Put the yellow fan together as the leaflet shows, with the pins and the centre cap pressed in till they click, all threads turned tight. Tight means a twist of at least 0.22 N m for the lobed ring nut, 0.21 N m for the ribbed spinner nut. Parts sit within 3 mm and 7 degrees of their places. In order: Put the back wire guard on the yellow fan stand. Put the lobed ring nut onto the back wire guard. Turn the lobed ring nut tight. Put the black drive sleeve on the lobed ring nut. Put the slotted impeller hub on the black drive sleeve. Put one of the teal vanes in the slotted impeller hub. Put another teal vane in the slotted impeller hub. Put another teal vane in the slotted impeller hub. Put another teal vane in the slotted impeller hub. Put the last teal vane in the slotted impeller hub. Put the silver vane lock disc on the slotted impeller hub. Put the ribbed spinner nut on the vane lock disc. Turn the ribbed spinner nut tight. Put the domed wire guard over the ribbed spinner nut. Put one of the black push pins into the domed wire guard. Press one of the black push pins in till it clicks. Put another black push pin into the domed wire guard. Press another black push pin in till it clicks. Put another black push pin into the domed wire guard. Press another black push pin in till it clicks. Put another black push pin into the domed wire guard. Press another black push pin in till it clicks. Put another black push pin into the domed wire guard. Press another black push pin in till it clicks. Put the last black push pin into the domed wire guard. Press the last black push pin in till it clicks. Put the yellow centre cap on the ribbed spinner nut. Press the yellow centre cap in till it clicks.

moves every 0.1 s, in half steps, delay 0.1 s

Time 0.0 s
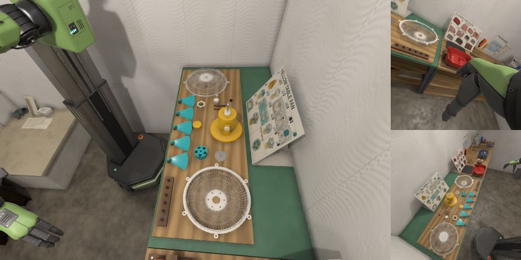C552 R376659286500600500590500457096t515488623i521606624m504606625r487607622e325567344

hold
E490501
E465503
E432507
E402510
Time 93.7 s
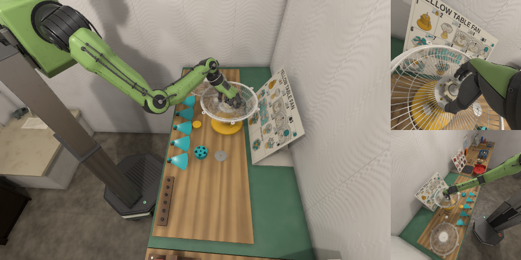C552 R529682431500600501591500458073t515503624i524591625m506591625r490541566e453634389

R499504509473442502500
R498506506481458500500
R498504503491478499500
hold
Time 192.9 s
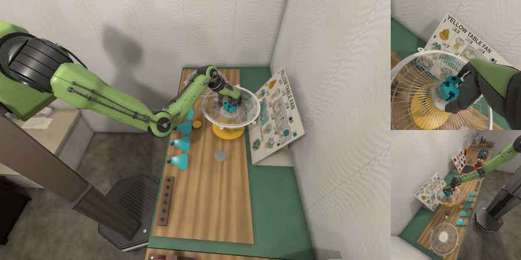C552 R530675422501600502600499501051t514502624i515593626m506544568r490542560e459634362

R499488502r500499504
R500478500
R500468500498502499500r500500501
R498462499498502499500
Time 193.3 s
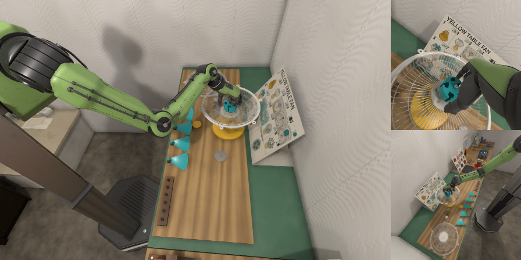C552 R530673422501600501600499500052t515501624i515593626m506544574r490540565e459634362

R498466499498502499500
R500476500
R499488502500502500500
hold
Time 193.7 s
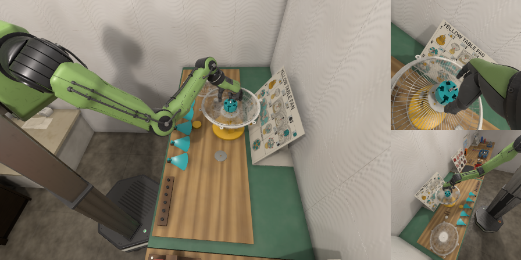C552 R530667422502600501600498499052t515501624i515593626m506544574r490540566e461632363

hold
R500500500
Rt500504500i500496500
Rt500512500i500489500
Ri500489500
Rt500511500i500489500
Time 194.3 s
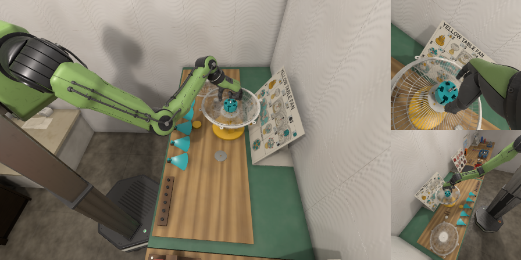C552 R530666422502600501600498498046t515505625i515588626m506544574r490540566e461632363

Rt500510500i500488500
Rt500509500i500488500
Rt500509500i500494500
Rt500507500i500494500
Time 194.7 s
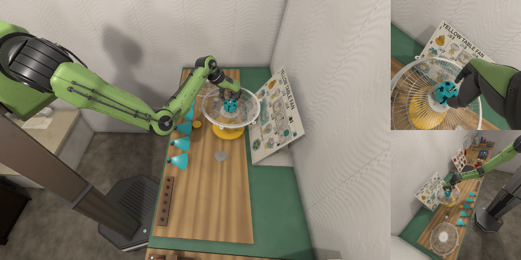C552 R530666422502600501600498498025t515518625i515573626m506544574r490540566e461632363

Rt500503499i500493499
Rt500501500i500497500
Rt500505499i500494499
R500500506500504503500t501513497i502489497m500500497r500500498
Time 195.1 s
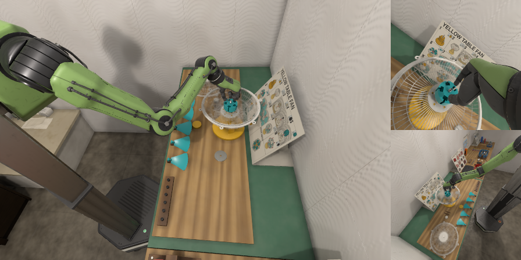C552 R530666422502600501600498498016t515524624i515566625m506544574r490540566e461632363

R502500510501508508500t500501500i500501500m500500501r500500501
R503500515501512511500m500500501r500500501
R504504517501516514500
R505508515501516514500
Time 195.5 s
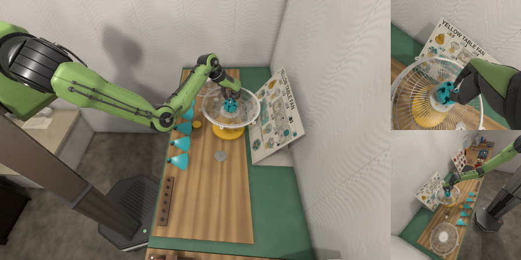C552 R530666424497600501600503493010t515529624i516564625m506544574r490540566e461631367

R505512510502512510500
R502516504
R500518500
R500518497
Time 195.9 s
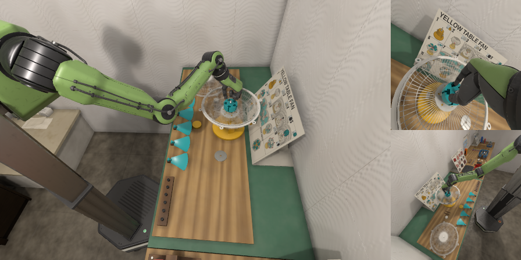C552 R531668426490599503598511485015t515526624i516567625m506544574r490540566e462629373

R500516497499500502500
R502510491
R506500487497502500500
R503484487497502500500i499501500
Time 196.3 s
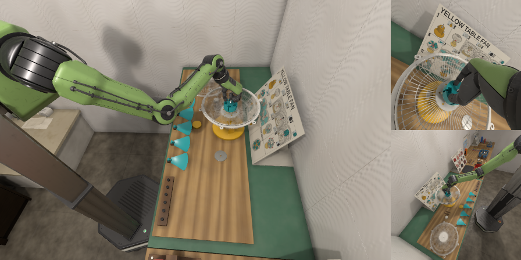C552 R531671426489599502598511485015t515526624i516567625m506544574r490540566e462629373

R501470493
R500464500498500499500
R499468502
R499480502
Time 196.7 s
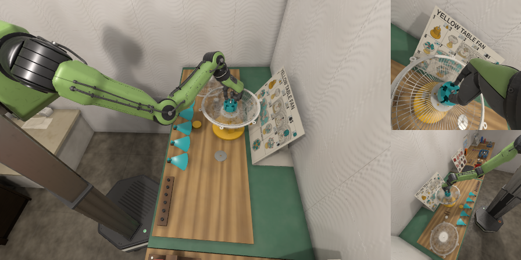C552 R531666424490599501598510484015t515526624i515568625m506544574r490540566e463628372

hold
hold
hold
R493496505500496500500
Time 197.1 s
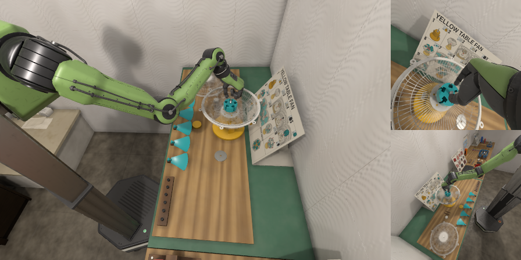C552 R531664424490599500598510484015t515526624i515568625m506544574r490540566e464627372

R484490513498488499500
R472486518497480497500
R462486523496474499500
R455490525493470499500
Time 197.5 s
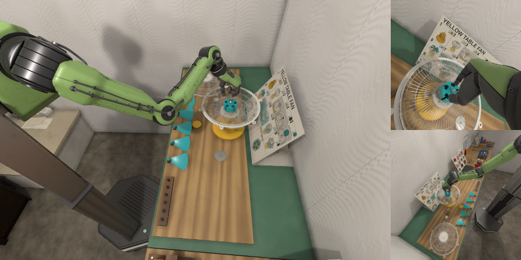C552 R527662426491600498599509494015t515526624i515568625m506544574r490540566e463629372

R451496524492468501500
R448504521492466501500
R448506521492466501500
R446510520493466502500
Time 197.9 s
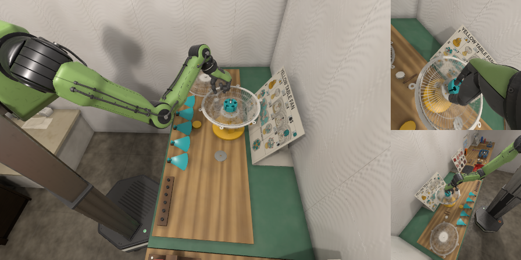C552 R517661431493599490598509517015t515526624i515568625m506544574r490540566e458633372

R445510521494466500500
R445514521496466499500
R446514520496466499500
R446516520496466499500
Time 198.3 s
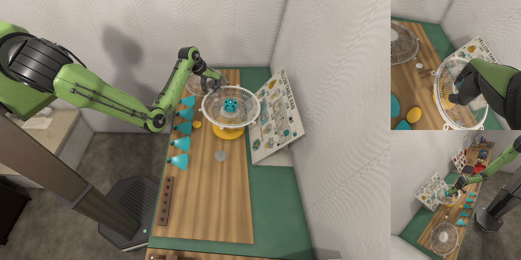C552 R506664434497599484591510541015t515526624i515568625m506544574r490540566e452638371

R445516521497466497500
R443520520500468497500
R445522519500468497500
R445528519498466496500
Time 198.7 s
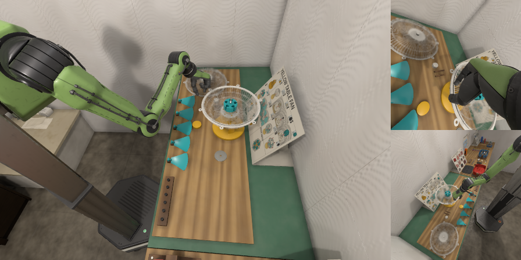C552 R496667438502598482580509560015t515526624i515568625m506544574r490540566e444643370

R446534520498466496500
R448542518497466497500
R449548517497466497500
R449554517498466496500
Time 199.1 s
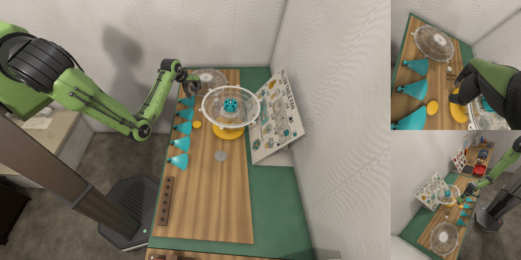C552 R484675442510598482560508580015t515526624i515568625m506544574r490540566e435647369

R447558516500466494500
R446560517500468494500
R448562518500468494500
R446566520501466493500
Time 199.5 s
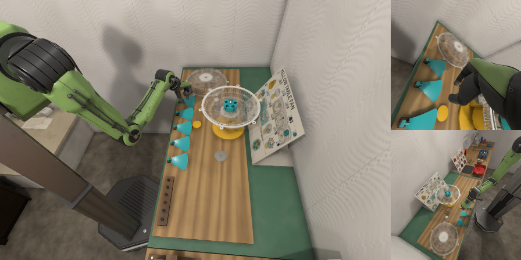C552 R473688445518597485539507592015t515526624i515568625m506544574r490540566e424651367

R446568520502468491500
R448566518502470491500
R452560517501472490500
R463544513501480493500
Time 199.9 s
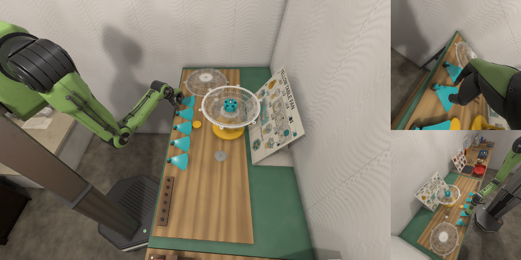C552 R463702449527596490517505598015t515526624i515568625m506544574r490540566e413653366

R474528509501488496500
R488512505501494498500
R496504502
hold
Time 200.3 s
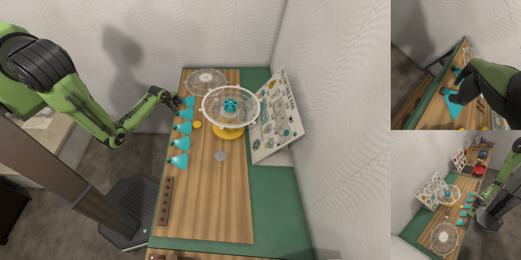C552 R458707451531595493509504600015t515526624i515568625m506544574r490540566e409653366

hold
R497512500502502501500
R496524499504504501500
R497530497504504501500
R500528497504504501500
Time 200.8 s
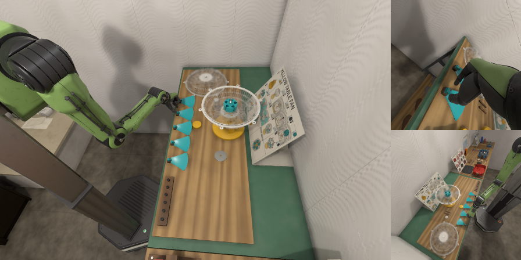C552 R458709451530595494510503599015t515526624i515568625m506544574r490540566e408653366

R501524498
R500518500
R500510500
hold
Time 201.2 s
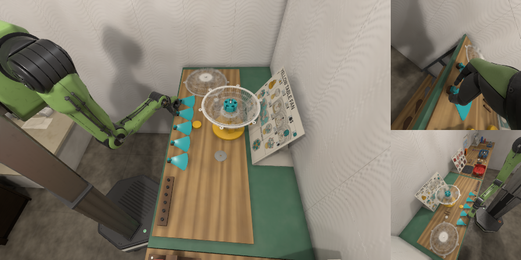C552 R458714450530595495512501599015t515526624i515568625m506544574r490540566e409653366

hold
Rt500504500i500496500
hold
Rt500504500i501495500
Rt500504500i501495500
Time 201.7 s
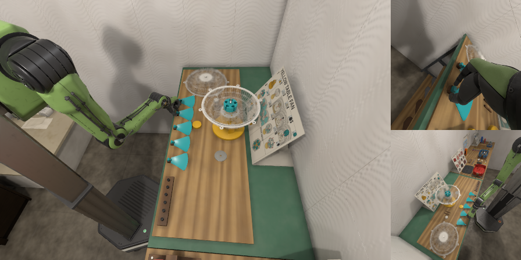C552 R458715450530595495512501599011t515528624i515565625m506544574r490540566e409653366

Rt500504500i501495500
Ri500495500
Rt500504500i499500500
Rt500504500
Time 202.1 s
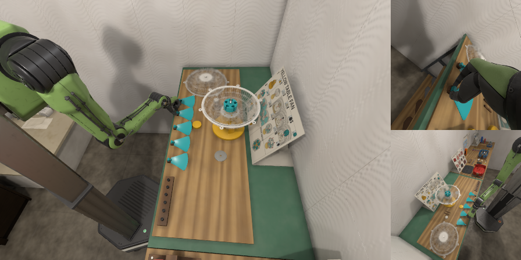C552 R458715450530595496512501599005t515533624i516561626m506544574r490540566e409653366

hold
Rt500503499i501493498
Rt501513495i503482494m500500497r500500497
Rt502522490i505473488
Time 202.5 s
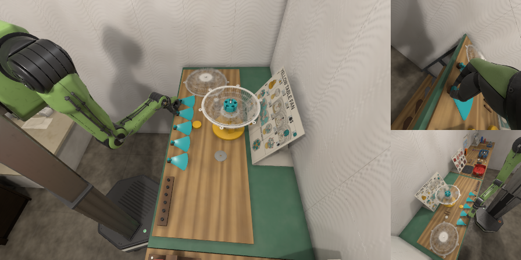C552 R458715450530595495512501599003t515535624i515562626m506544574r490540566e409653366

Rt503526488i506472487m500500497r500500497
Rt503525489m500500497r500500497
Rm500500497r500500497
R500492500m500500497
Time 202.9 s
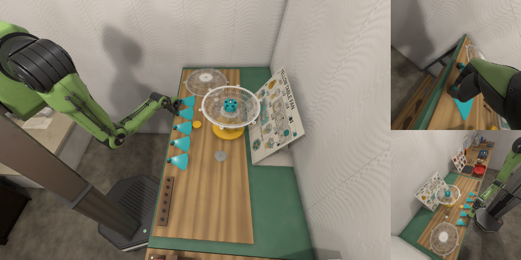C552 R458715451530595495512501599000t515536623i516559625m506544571r490540563e409653366

R500482500m500500497r500500497
R498476499
R498472499i505473488m500500497r500501497
R500472500
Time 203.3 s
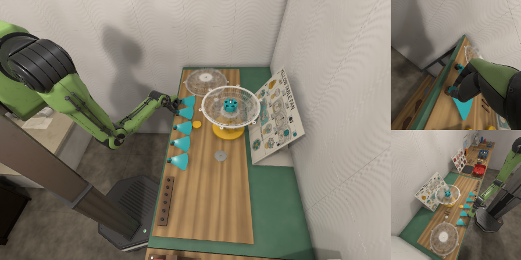C552 R458712450530595495512501599000t515536624i516559625m507544567r490541559e408653365

R502474501m500500497r500501498
R500484500
R500492500
Rm500501498r500501499
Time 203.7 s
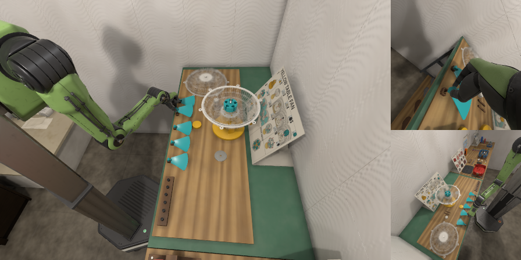C552 R458707451530595496512501599000t515536624i516559625m507544565r490542557e408653365

hold
R502496501
R504482501500502500500
R507460498502504501500
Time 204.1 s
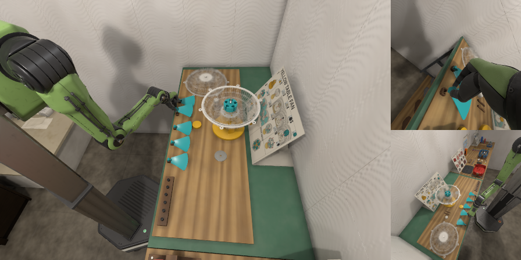C552 R458706450530595495512501599001t515536624i516559625m507545563r490543556e408653365

R512432495503508503500
R516410493503512503500
R519394493505514504500
R519392490506514502500
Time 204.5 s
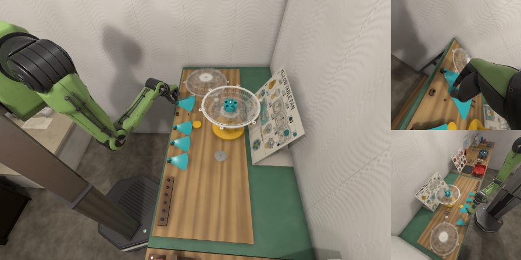C552 R460690450528596496519499598001t515536624i516559625m507545562r490543556e410653364

R524392487506514500500t504525489r500501500
R531396485505514497500
R549408479504518495500
R567424473501522496500
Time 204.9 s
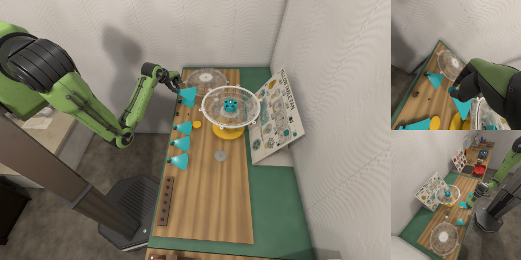C552 R466668447528596497529494596001t516536624i516559625m507545562r490543556e416653365

R585448468497526495500
R598468462493530496500
R603482459491534498500
R603484459491534498500
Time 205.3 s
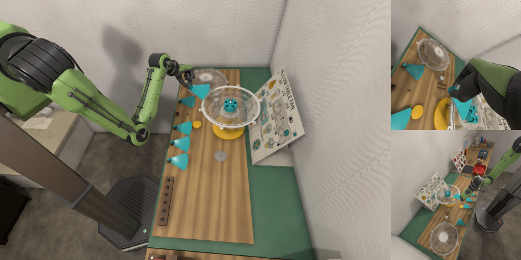C552 R484658439530595488548496588001t516536624i516559625m507545562r490544556e433648364

R600486459494536498500
R599488458496536499500
R596488458497536497500
R593488458498536499500
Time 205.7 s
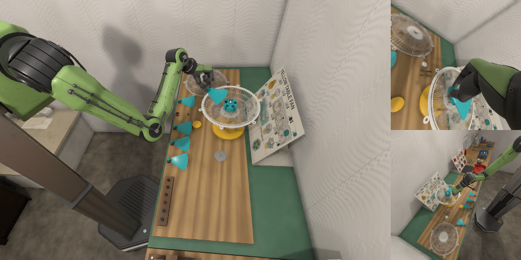C552 R503656432526594478567499574001t516536624i516559625m507545562r490544556e449641363

R589492457501536498500
R587498456503536500500
R582510459506534500500
R570524465506528500500
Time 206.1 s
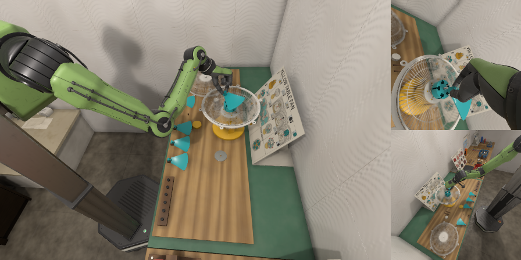C552 R522654423519594473584498554001t516536624i516559625m507545562r490544556e459633362

R542536475504516501500
R519540487
R504538495503500500500
R498530499
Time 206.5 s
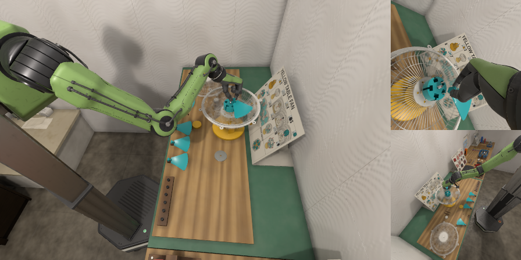C552 R533662418515595473591498542001t516536624i516559625m507545562r490544556e462631361

R498516499t505525489
hold
R500500500
hold
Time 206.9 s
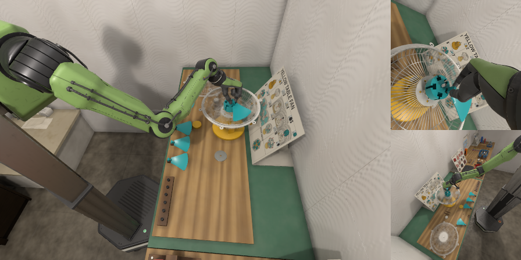C552 R532665418515595474591497542001t517536624i516559625m507545562r490544556e461632360

R499500502
R500504503499498502500
R500510503
R502510501499498502500
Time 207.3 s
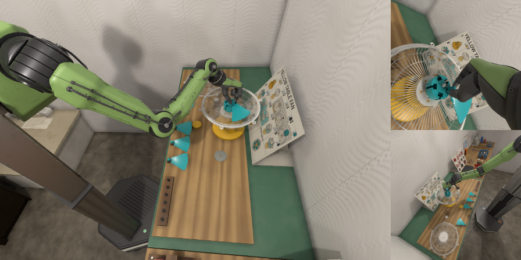C552 R532666418514595474590498543001t518536624i516559625m507545562r490544556e461632360

R500510500
R498508499500498500500t501525489
R498508499
hold
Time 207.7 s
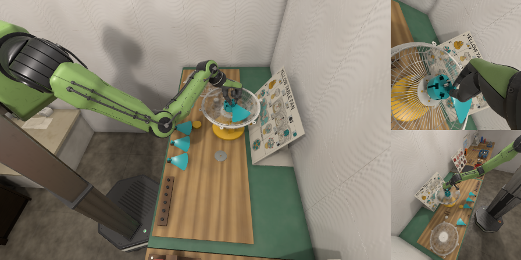C552 R532668418515595474590498544001t518536624i516559626m507545562r490544556e461632361

R500508500
hold
hold
R498500499
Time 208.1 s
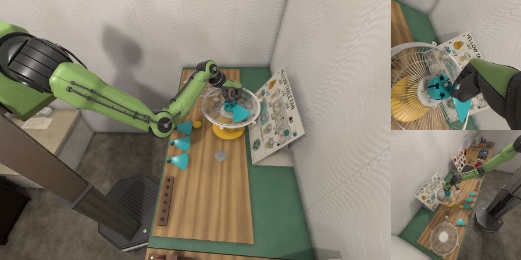C552 R533668418515595474590498544001t517537623i516559626m507545562r490544556e460633361

R498492499
R501488498
R500484500498502499500
hold
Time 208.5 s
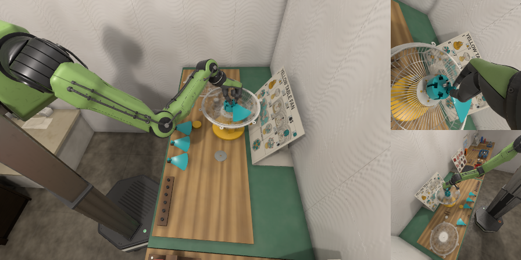C552 R533666418515595473590498544001t517536624i516559626m507545562r490544556e461632361

R500494500500500500500
hold
R500500500
hold
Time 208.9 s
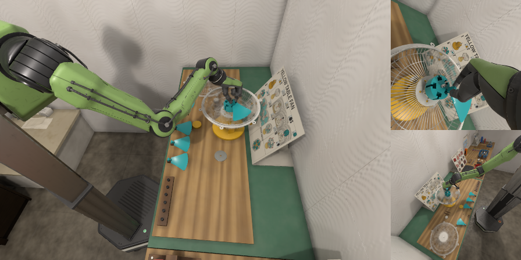C552 R533665418515595473590498543001t517536624i516559626m507545562r490544556e461632361

R498504499500504503500
R500506497502508504500
R500508497502508504500
R500508497
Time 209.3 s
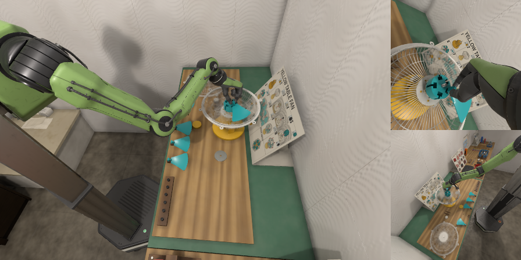C552 R532666418512596473592500540001t517536624i516559626m507545562r490544556e461632362

R500508500
R500508500
R500508500
R498508499
